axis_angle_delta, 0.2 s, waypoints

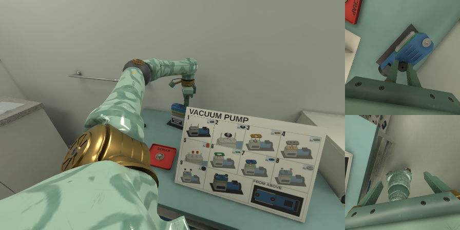R 449 -157 1022, 0 0 -100, 0 -100 0, 110. L 444 650 994, 1 0 -100, 37 93 0, 22. Base. Head 67 33. Camera 117 82 1354, 33 77 -55, 92 -39 0

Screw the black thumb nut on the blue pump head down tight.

right position: 0.0 0.0 0.0
left position: -0.1 0.2 0.0; rotation: 0.01 0.02 -1.00 28.1; gripper: 1.8
base: 0.0 0.0 0.0
